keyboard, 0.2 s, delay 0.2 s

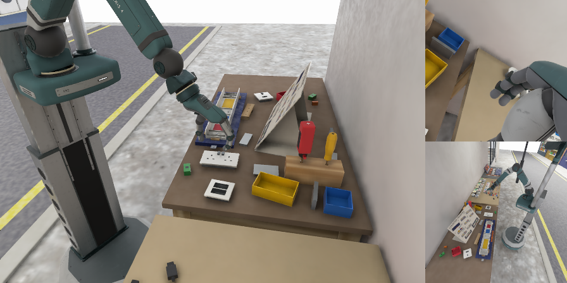R -9 425 662, 1 100 1, 86 -1 -51, 66, tips 15 6 124, 24 87 125, 6 88 125. Base. Camera 688, -2 54 84, 100 3 0

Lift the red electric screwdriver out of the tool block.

B 39 0 -0.2
